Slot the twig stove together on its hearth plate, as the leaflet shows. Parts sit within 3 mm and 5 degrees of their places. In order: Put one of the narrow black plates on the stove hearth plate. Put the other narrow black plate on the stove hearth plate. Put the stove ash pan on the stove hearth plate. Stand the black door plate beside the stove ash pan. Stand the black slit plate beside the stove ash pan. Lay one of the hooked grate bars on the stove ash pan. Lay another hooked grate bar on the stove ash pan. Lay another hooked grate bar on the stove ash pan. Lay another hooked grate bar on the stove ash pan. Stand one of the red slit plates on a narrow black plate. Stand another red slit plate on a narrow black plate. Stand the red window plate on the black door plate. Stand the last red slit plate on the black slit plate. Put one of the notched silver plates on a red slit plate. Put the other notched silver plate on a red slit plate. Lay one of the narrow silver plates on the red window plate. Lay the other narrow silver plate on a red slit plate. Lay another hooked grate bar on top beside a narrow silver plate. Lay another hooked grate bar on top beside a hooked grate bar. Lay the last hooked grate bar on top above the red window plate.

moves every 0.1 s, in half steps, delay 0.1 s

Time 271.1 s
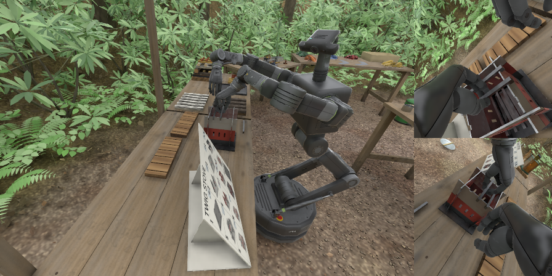C535 R519608528501600500495500400015t515532625i521562626m505561625r488562621l472564609e577574597 L523615484501599487598497482003t515461625i523443625m506443626r490457556l478459551e572564410

hold
Lt501491498i500504499m500505498
L503500497t501500500i500501500m500501500
Lt500501500i500499500m500499500
Lt500501500i499498500m500498500
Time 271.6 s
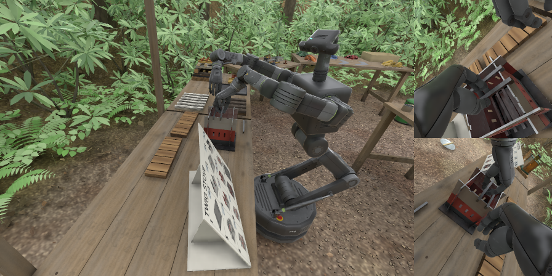C535 R519608528501600500495500400015t515532625i521562626m505561625r488562621l472564609e577574597 L523615484500599487598497482005t515462625i523443626m507443626r490457556l478459551e572564410

Lt500501499i500498499m500498499
L503492500t500502500i500497500m500497500
L510464505t500503500i500497500m500497500
L520436517501500501500t500504500r500501501l500501501
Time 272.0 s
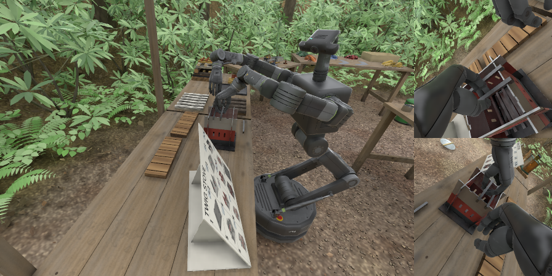C535 R519608528501600500495500400015t515532625i521562626m505561625r488562621l472564609e577574597 L523615484501599487598497482009t515464625i523440625m507440626r490457556l478459551e572564410

L554440545506500503500i501500500m499500500r500501502l501502503e507464523
L587468572508500503500m500501500r500502506l500501504e502466541
L606504587508500503500r500501504e495476554
L605530589508500503500r501503504l501501505e488488565
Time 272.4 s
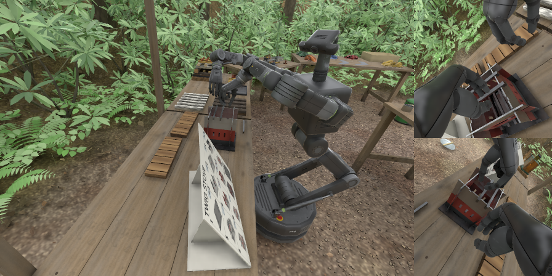C535 R519608528501600501495501400015t515532625i521562626m505561625r488562621l472564609e577575597 L532606492499600490598499482014t515467625i524439625m506439626r490458558l478460553e573558414

L600554587510500502500r500501505l501501504
L594570580510500502500l501501504
L587586572508500503500r500499503
L579600563507500502500
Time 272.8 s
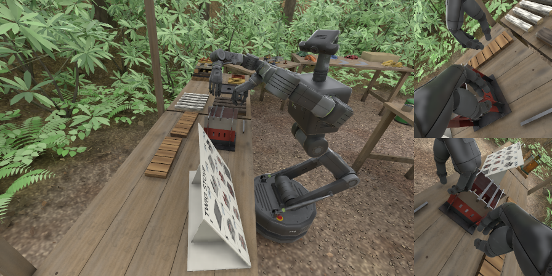C535 R519608529501600500495500400015t515532625i521562626m505561625r488562621l472564609e577575597 L553617511497600497598503482014t515468625i524439625m507439626r490460565l479461559e569559432

L564612550507500502500
L546616536e474584564
L529602520e473610538
L517582509e478614520
